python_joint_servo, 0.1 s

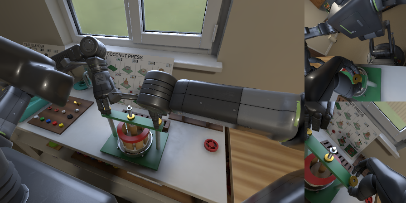R joints 143 46 -100 133 -94 76 -103, 424 -111 929, 0 -1 -100, 97 22 0, 34, tips 15 22 125, 24 71 125, 6 71 126, -10 40 66, -21 39 60. L joints 111 36 -74 96 134 -98 -70, 422 100 930, 2 -1 -100, 78 63 1, 22, tips 16 -29 124, 25 -65 125, 6 -66 126, -10 -43 56, -22 -42 51. Torso joints 127. Base. Camera 112 -221 1288, 71 29 -64, 35 -94 -4
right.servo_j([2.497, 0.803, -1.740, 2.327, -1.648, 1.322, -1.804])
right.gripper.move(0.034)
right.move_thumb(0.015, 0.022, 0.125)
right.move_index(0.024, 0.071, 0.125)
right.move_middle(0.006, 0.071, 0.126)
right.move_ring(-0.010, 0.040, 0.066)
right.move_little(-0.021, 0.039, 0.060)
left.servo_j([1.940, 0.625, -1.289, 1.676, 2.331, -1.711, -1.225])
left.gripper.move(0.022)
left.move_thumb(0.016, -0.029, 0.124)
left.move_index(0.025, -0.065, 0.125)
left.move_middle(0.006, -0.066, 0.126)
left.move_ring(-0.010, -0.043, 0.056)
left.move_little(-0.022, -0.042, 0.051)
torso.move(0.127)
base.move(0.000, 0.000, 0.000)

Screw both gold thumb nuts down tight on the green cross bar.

right.servo_j([2.407, 0.939, -1.696, 2.275, -1.511, 1.114, -2.398])
right.gripper.move(0.035)
right.move_index(0.024, 0.072, 0.125)
right.move_little(-0.021, 0.039, 0.059)
left.servo_j([1.958, 0.477, -1.324, 1.552, 2.367, -1.956, -1.577])
left.gripper.move(0.007)
left.move_thumb(0.014, -0.045, 0.119)
left.move_index(0.023, -0.056, 0.123)
left.move_middle(0.006, -0.055, 0.122)
left.move_ring(-0.011, -0.042, 0.056)
left.move_little(-0.021, -0.042, 0.051)
base.move(0.000, 0.000, -0.001)
